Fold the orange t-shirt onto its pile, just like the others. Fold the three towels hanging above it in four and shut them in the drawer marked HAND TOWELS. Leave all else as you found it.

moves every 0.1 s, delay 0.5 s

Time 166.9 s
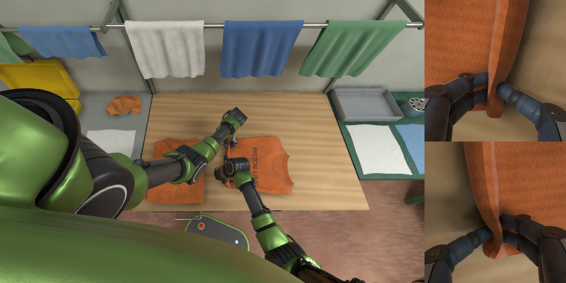C562 R521733314522597508597478495006t500490641i512512644m488513644e554657229 L524733362523597493403523503005t500510641i512487644m488487644e482645299 E522562

R503502498500501495500 L502501498500499495500t500484492
R503501498500500495500m500485494 L502501498500499495500i500515494
R503501498499500495500t500517492 L502502499500500495500
R503501499499500494500 L503502499500500494500
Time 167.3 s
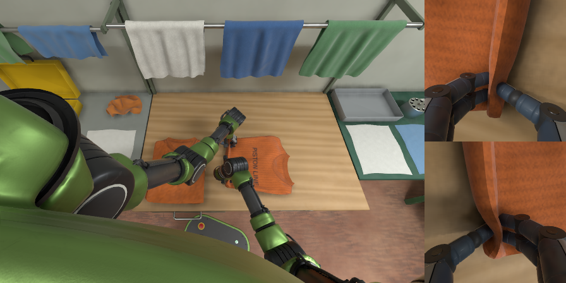C562 R522733314526596508597474495004t500490642i512512644m488512644e554657229 L524733362526596493404526502004t500509641i512488644m488488645e481645299 E522562

hold
R502502499500500497500
Ri500484494 L501501498500500499500
Ri500484493
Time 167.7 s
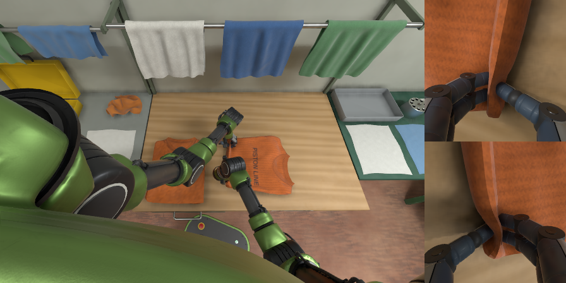C562 R523733314532594507595468494004t500491642i512511645m488512645e553657230 L525733362532594492405532502003t500508641i512488645m488488645e480646298 E522562

hold
hold
R501501498 L502502499
hold
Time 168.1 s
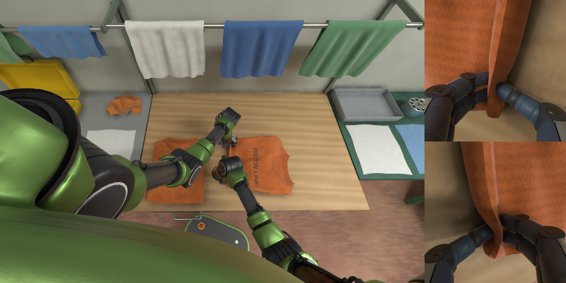C562 R524733314537593507593463494004t500491642i512511645m488512645e553657231 L526733362537593493407537502003t500508641i512488645m488488645e479647297 E522562

hold
hold
L501501498
R501497499e500495500 L501497498e501494501
R501489499e500487500 L501489498e501487502
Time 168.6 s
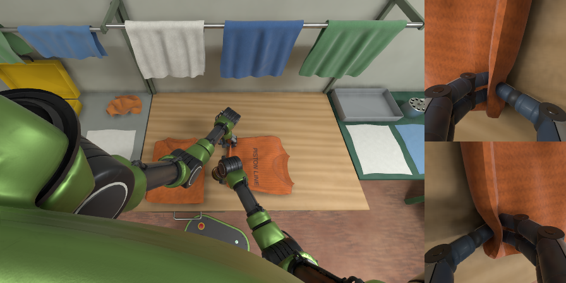C562 R524733314537592507593463494003t500491642i512511645m488512645e553657231 L526734362537592493407537501003t500508641i512488645m488488645e478647297 E522562

R501479499e500479500 L501480499e501479502
R501471499e500476499 L501471499m500516493e500475500
R500469499e500474500 L500468499e499475500
R500471498e500475500 L500470498e500474500
R500473498e500475501 L499472499e500474502
R500474499e500475501 L500474499e501474502
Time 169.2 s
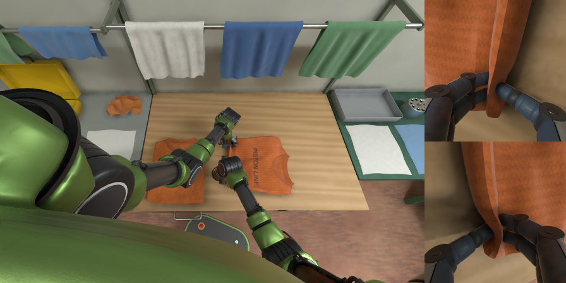C563 R524734313537592507593463494003t500491642i512511645m488512645e553657231 L526734362537592492407537501003t500508641i512488645m488488645e478647296 E522562

R500476500e499475502 L500476500e501474503
R500481500e499475503 L500481499e502473504
Re499483502 Le502480504
hold
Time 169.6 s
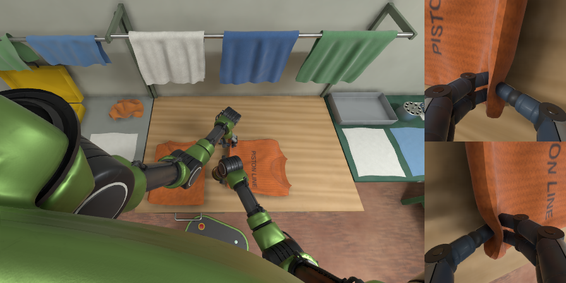C563 R524732313537593507593463494003t500491642i512511645m488512645e553657230 L526732362537592492407538502003t500508641i512488645m488489645e478648296 E522562

hold
hold
hold
hold
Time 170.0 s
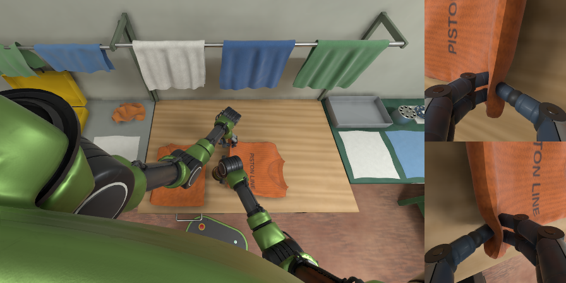C563 R524733313537592507593463494003t500491642i512511645m488512645e553657230 L526733362537592492407537501003t500508641i512488645m488489645e478647296 E522562

hold
R501497498500501501500 L501497499
R502495499 L502494500499500499500
R506491499501501503500 L505490500
R509487500501500505500 L507486501500499498500
R513482500501499507500 L510481501501499497500
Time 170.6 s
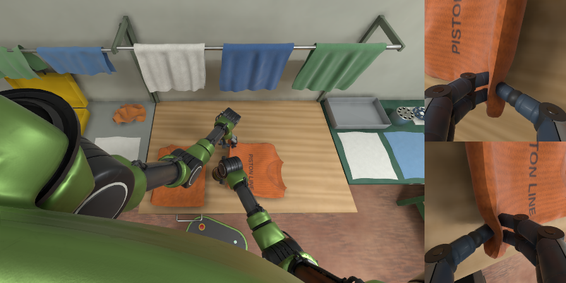C563 R524734313537593507593463494003t500491642i512511645m488512645e552657231 L526734362537592492407537501003t500508641i512488645m488489645e478647296 E522562

R516477501501497509500t500517491 L513477500500498496500
R520472501501497510500 L515472501500498494500
R523468502501496510500 L517468502500497494500
R525464503501496509500 L517464504501496493500
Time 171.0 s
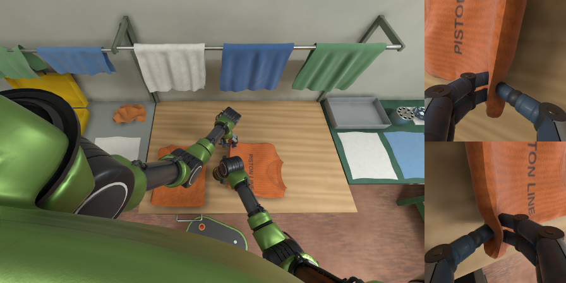C563 R525733313536593507593464493003t500491642i512511645m488512645e553657230 L527733362538592492408538501003t500508641i512488645m488489645e478647297 E522562

R526462504501495508500 L517462504501496493500
R525461505501495506500 L516461504501495493500
R524461505501495502500 L514461505501495493500
R522461505501494499500m500485494 L513462505501494493500
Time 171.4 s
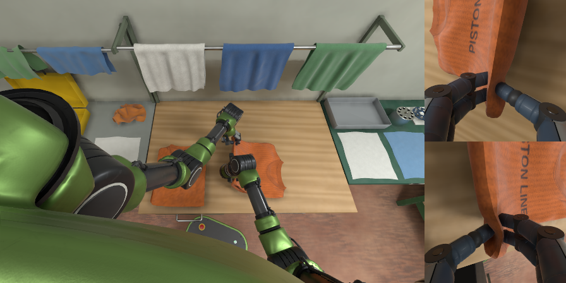C563 R530725314526596508597475495003t500491642i512511645m488511645e556657225 L531725362542590493409542499003t500508641i512488645m488489645e478648295 E522562

R522462505502494496500 L511463505501493493500
R522463506503494493500 L509463505502492494500
R521464507504493491500 L507463505502492494500
R520465507504493490500 L506464505502491494500
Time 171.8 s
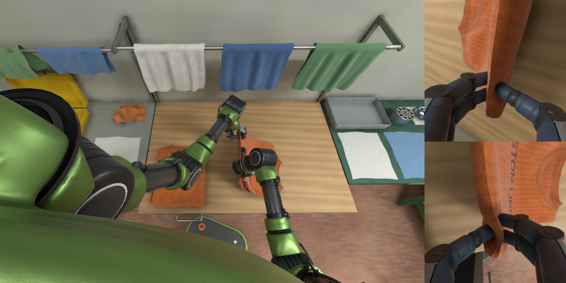C563 R538714315516598511599484499003t500491642i512511645m488511645e557657223 L537714364549587496413549496003t500508641i512488645m488489645e478648295 E522562

R520466508505492489500 L505466505502491494500
R520467509505492488500 L503468505502490494500
R519469509505492488500 L502470506502490494500
R518472510505492489500 L501472506502489494500
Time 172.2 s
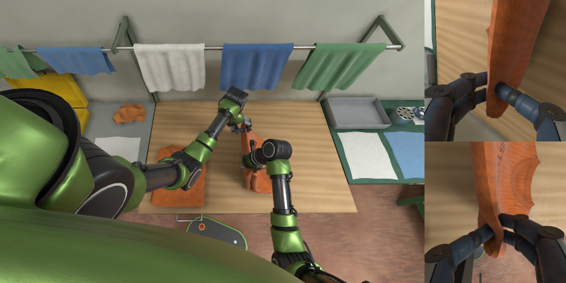C563 R547699318517597515598482507003t500491642i512511645m488511645e557657226 L542699366557582502418556489003t500508641i512488645m488489645e478648294 E522562

R517474511505491489500 L501473506502489494500
R517476512506491489500 L499475506502488493500
R517476513506490489500 L499476506502488493500
R517478515507490489500 L498478506502487493500
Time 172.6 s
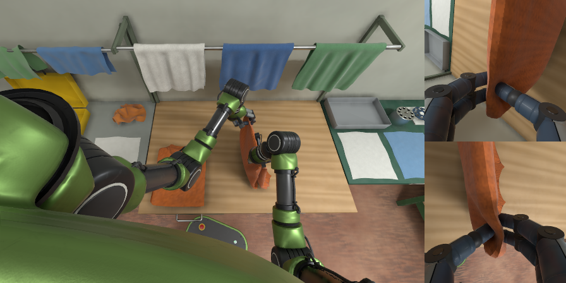C563 R555687321527594523594469515003t500491642i512511645m488511645e557657229 L544687369561578511424562482003t500508641i512488645m488488645e477648294 E522562

R517479516507489489500 L497478506502486493500
R517480517507489489500 L496480507502485493500
R517480519507488489500 L496480507502485493500
R517481520507488490500 L495482506502485493500
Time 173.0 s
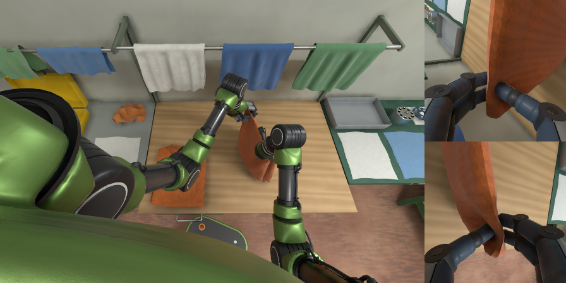C563 R561677326536587532587456522003t500491642i512511645m488511645e557656233 L544677372565573522432568474003t500508641i512488645m488488645e476649294 E522562

R516483521507487491500 L495484506502484493500
R515486521507487492500m500484493 L495485505502484494500t500485493
R514487522507487493500 L495487505502484495500
R513488523506486494500 L494488505502484495500
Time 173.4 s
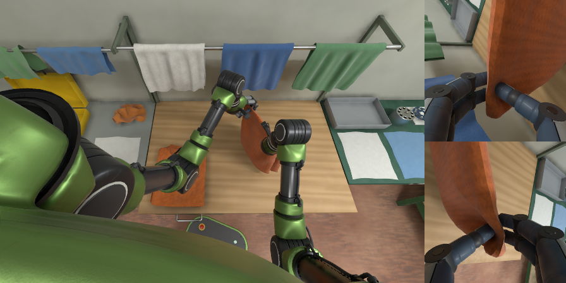C563 R567670331542580543578444528002t500491642i512511645m488511645e557656236 L544670374566568533442574466002t500508641i512488645m488488645e475650292 E522562

R512489524505486495500 L494489504502484496500i500516493
R511490525505485495500 L494490504502484496500
R511491525504485495500 L495491504502484497500
R510492524504486496500 L495493504502485497500
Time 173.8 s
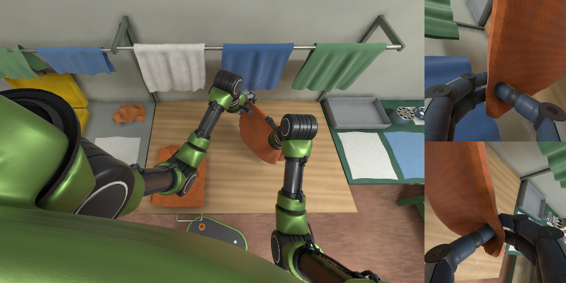C563 R574663340543570557565432534002t500491642i512511645m488511645e558655239 L542663378563561549457579457002t500507641i512488645m488488645e474651290 E522562

R508493523503487497500 L496494503502486498500
R507495520502489497500 L496495503501487498500
R505496518502490497500 L497495502501489498500
R504497514501492498500 L497496501501491499500
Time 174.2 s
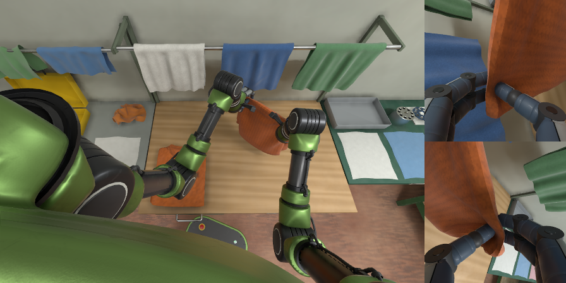C563 R578660349536563569554426540002t500491642i512510645m488511645e560654244 L540660380555556562470582451002t500507641i512487645m488488645e473651288 E522562

R502497511501493499500 L498498500501493499500
R501498507501495499500 L498499500500495499500
R501498504 L499499500500497499500
L499498499500498500500
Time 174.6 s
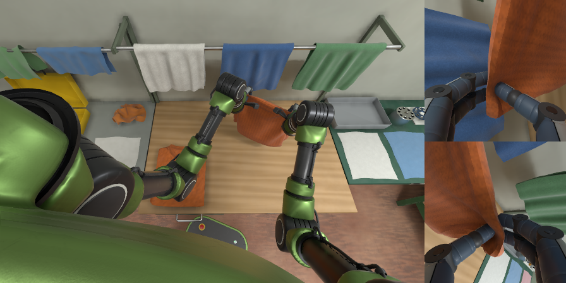C563 R581657358527559576543422545002t500491642i512510645m488511645e562652249 L538658382544554572482584449002t500507641i512487645m488488645e473652287 E522562

R500499500500499500500 L499499499
hold
hold
hold
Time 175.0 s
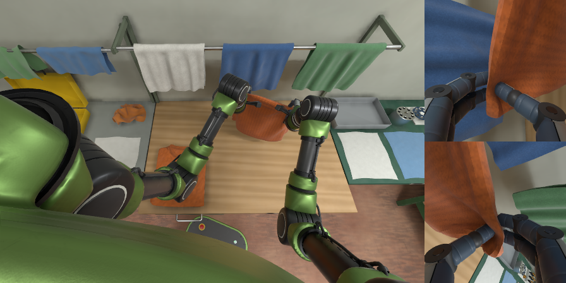C563 R582657363521558579538421548002t500491642i512510645m488511645e563651252 L537657383538553576488584448002t500507641i512488645m488488645e474652286 E522562

hold
hold
hold
hold
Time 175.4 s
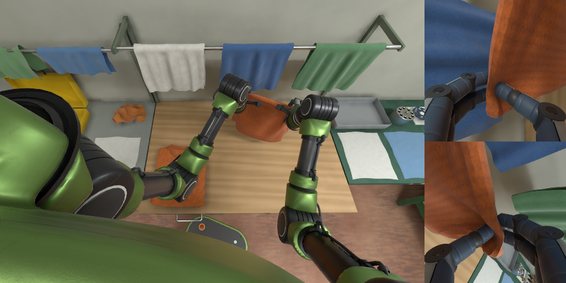C563 R582656364520557579537421548002t500491642i512510645m488511645e564651253 L537657383537553577489584447002t500507641i512488645m488488645e474652286 E522562

B495505508
B486514523
Ri500485493 B475523539
B466531552
B459537562
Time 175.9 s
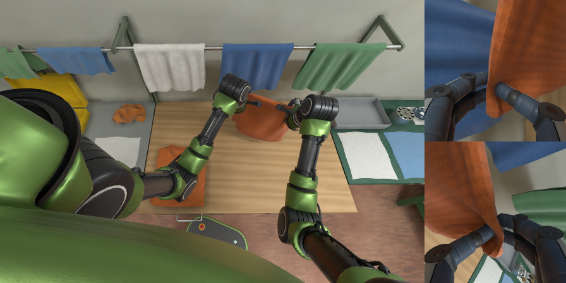C563 R582657364520558579537421548002t500491642i512510645m488511645e564651253 L537657383537553577489584447002t500507641i512488645m488488645e474652286 E522562

B456540567
B456539568
B460536562
B467530552
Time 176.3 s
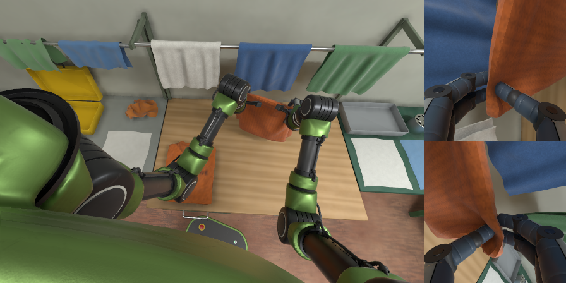C563 R580657363519558579537421549002t500491642i512510645m488511645e562651251 L535657382536553576488584447002t500507641i512488645m488488645e473652286 E522562

Rt500517491 B476522539
B486513523
hold
R504501501500500500500
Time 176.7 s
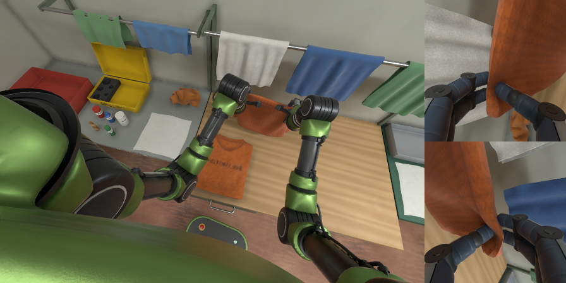C563 R583656363520557579536420548002t500491642i512510645m488511645e570651252 L538657382537553576489584447002t500507641i512488645m488488645e481652287 E522562

hold
hold
hold
L495497496
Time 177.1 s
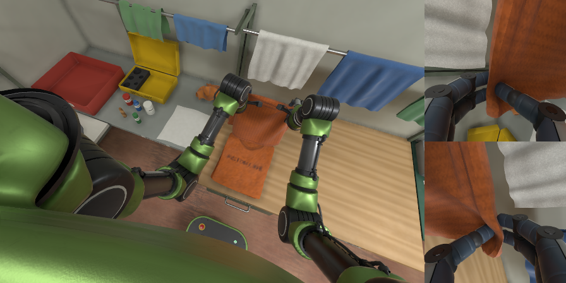C562 R584656365520557579536420548002t500491642i512510645m488511645e567651254 L539657383537553576489584447002t500507641i512488645m488488645e477652288 E522562

hold
hold
hold
hold
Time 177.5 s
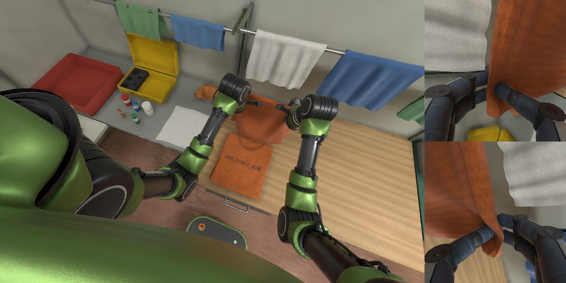C563 R582657364520558579537421548002t500491642i512510645m488511645e562651253 L537657383537553576488584447002t500507641i512488645m488488645e473652286 E522562

hold
hold
hold
hold
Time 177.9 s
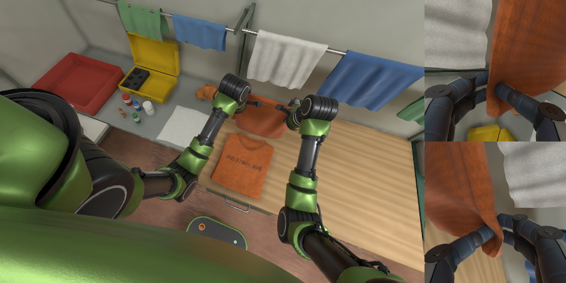C562 R583656364520557579536420548002t500491642i512510645m488511645e564651253 L537657383537553577489584447002t500507641i512488645m488488645e475652287 E522562

hold
E492498
E469494
E441489
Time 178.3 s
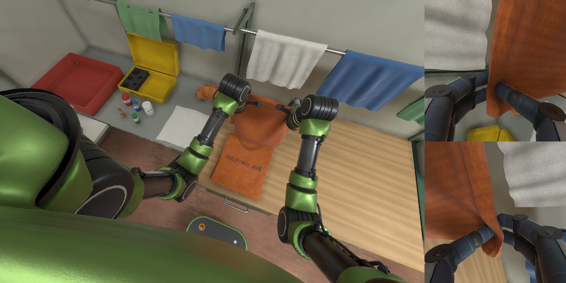C563 R582657364520557579536420548002t500491642i512510645m488511645e563651253 L537657383537553577488584447002t500507641i512488645m488488645e474652286 E522562

E421486
E423486
E446490
hold
